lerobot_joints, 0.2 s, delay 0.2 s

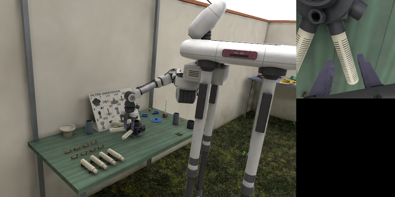R joints 65 97 -110 123 85 -69 -35, 630 -48 105, 0 0 -100, -100 -5 0, 42. Torso joints 668. Base. Camera -104 1204 744, 42 -87 -28, -89 -45 6
{"j1.pos": 65.3, "j2.pos": 97.3, "j3.pos": -110.5, "j4.pos": 123.1, "j5.pos": 84.8, "j6.pos": -68.7, "j7.pos": -35.4, "grip.pos": 38, "t1.pos": 667.6, "forward.pos": 0.0, "left.pos": 0.0, "turn_left.pos": 0.0}

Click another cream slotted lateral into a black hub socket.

{"j1.pos": 59.5, "j2.pos": 96.7, "j3.pos": -107.6, "j4.pos": 126.8, "j5.pos": 85.0, "j6.pos": -71.8, "j7.pos": 1.6, "grip.pos": 43, "t1.pos": 666.2, "forward.pos": -0.1, "left.pos": 0.0, "turn_left.pos": 0.0}
